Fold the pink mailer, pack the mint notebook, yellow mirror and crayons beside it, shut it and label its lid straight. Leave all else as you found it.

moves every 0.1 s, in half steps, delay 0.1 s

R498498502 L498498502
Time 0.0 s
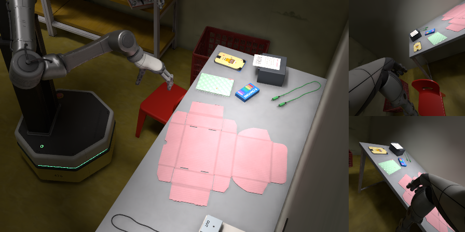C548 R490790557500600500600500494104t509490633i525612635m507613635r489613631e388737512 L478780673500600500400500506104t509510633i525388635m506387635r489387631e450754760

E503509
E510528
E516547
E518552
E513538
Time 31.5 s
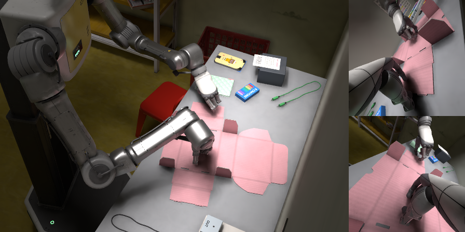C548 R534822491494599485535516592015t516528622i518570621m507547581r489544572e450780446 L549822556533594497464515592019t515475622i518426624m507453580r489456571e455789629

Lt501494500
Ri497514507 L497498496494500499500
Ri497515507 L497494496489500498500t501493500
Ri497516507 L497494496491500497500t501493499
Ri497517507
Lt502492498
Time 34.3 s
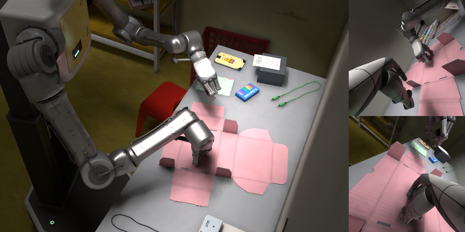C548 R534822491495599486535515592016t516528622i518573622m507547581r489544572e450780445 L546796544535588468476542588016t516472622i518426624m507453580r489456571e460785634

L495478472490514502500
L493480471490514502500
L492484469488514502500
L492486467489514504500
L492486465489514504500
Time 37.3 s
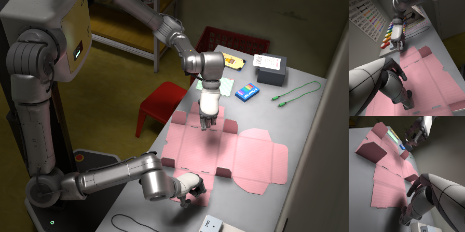C548 R528815442531595492567484572017t516528622i517574623m507547581r489544572e411784432 L538800512500599517501483599016t516472622i518426624m507453580r489456571e501765604

L497584505
L499558504
L498528502
L498508500
hold
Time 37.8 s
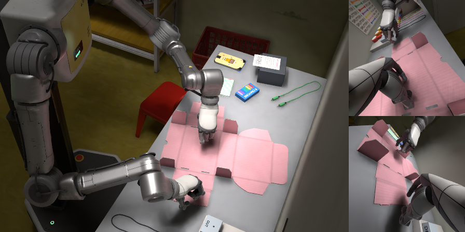C548 R527816442531595492567484572017t516528622i517574623m507547581r489544572e411784432 L538815512500598518501482598016t516472622i518426624m507453580r489456571e498769603

L498500502
hold
hold
hold
R499498504
hold
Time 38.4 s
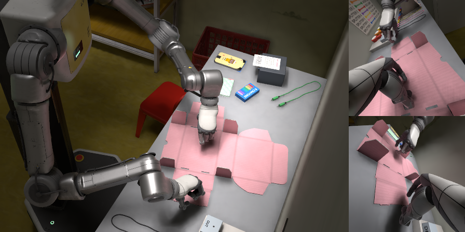C548 R528816442531595492567484572017t516528622i517574623m507547581r489544572e411784432 L538816512500598518501482598016t516472622i518426624m507453580r489456571e497769603

R499498504
hold
hold
hold
R499524504 L498518502
R499548508e500512522 L498538502
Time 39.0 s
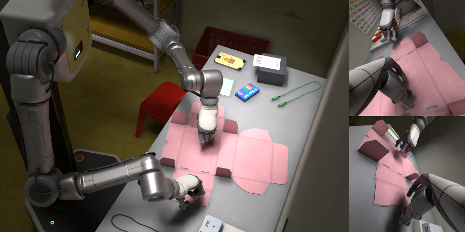C548 R528818442531595492567484572017t516528622i517574623m507547581r489544572e411785433 L538817512500598518501482598016t516472622i518426624m507453580r489456571e497769603

R500538510 L498544502
R500510510 L498534502
R501504516 L496522503
R502504522 L497516507
R504504520 Li499495504
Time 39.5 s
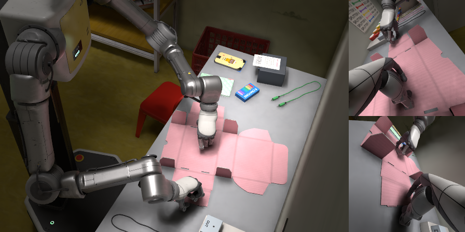C548 R528822445531595491567484572017t516528621i517574623m507547581r489544572e411786436 L538822511500599516501484599014t516472622i518430620m507453580r489456571e496771602

R502504514 Li499494505
Rt500501501
Li498493506
Rt500503501 Li498492506
Rt501504501 Li498491506
R499504506502500498500 Li498490506
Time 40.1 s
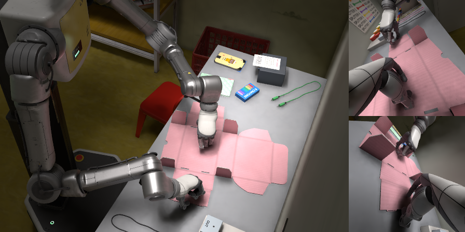C548 R528822446531595491567485572019t516525622i517574623m507547581r489544572e412787437 L538822511500599516501484599014t516472622i518430621m507453580r489456571e496771602

R499500504505500495500t501505501 Li498489506
R498496502509500492500t501505501 Li498488506
R498496502t501506501 Li497487506
Li497486507
Rt501506500 Li497485507
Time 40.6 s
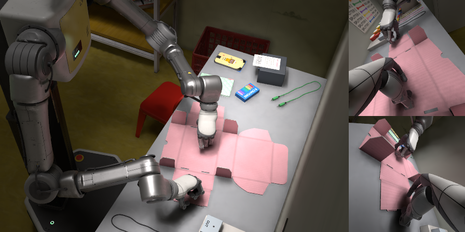C548 R528821446535594494566480572018t516526624i517574623m507547581r489544572e410787436 L538822511500599516501484599015t516472622i518430622m507453580r489456571e496771602

Rt501506499 L497518509
R501498506504500497500 Li497484506
R501492504512500490500t501506498
R498486502521500480500t501507498 Li497483506
R498486502518500485500 Li497482506
Rt502508497
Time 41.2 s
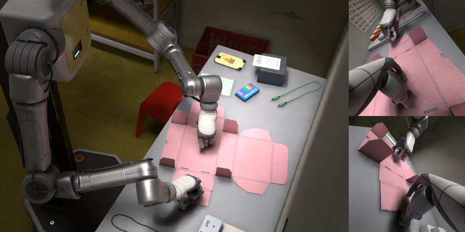C548 R528820446543590503564468570019t515526624i517574623m507547581r489544572e406786436 L538822511500599516501484599015t516472622i518429622m507453580r489456571e496771602

Li497482506
Rt502508497 Li497481506
R501492506
R501470508503500495500t502509497 Li497480506
R502446514505500495500t502509498
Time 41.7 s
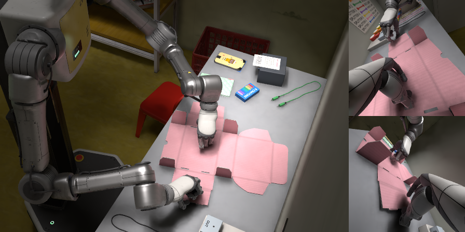C548 R528818446543590504564466569018t516527622i517574623m507547581r489544572e406786435 L538822511500599516501484599015t516472622i518429622m507453580r489456571e496771602

R503446518e503502504 Li496479506
R504456520502500498500
R506462521t501505499
R505466519t501504499 Li496479506
R504478513t501503500
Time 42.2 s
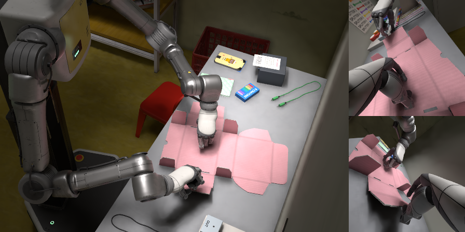C548 R529806450546589506563463568014t517531621i517574623m507547581r489544572e407786436 L538822512500599516501484599015t516472622i518428622m507453580r489456571e496771602

hold
Rt500502500 Li496478505
R501498504t500501500
R501496506502500500500
R502486514504494499500t500501500
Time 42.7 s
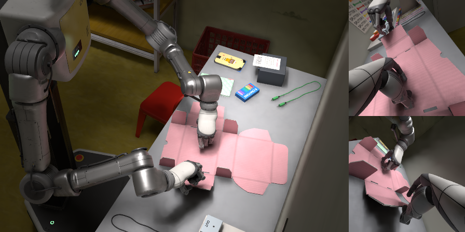C548 R529804451546589506563462568015t516530622i517574623m507547581r489544572e407786436 L538822512500599516501484599016t516472622i518428622m507453580r489456571e496771602

R504476524506490501500t500501500 Li496478506
R503472530506486501500t500501500
R504472534508484501500
R506468544512480498500
R507464550516478497500
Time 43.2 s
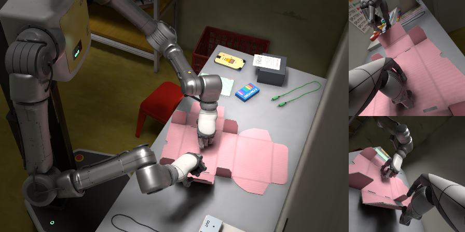C548 R530797459545588518553458573016t516528622i517574623m507547581r489544572e412784431 L538822512500599516501484599016t516472622i518428622m507453580r489456571e496771603

R504476536514484498500
Rt500501500e511502504
hold
hold
R501500518504488501500
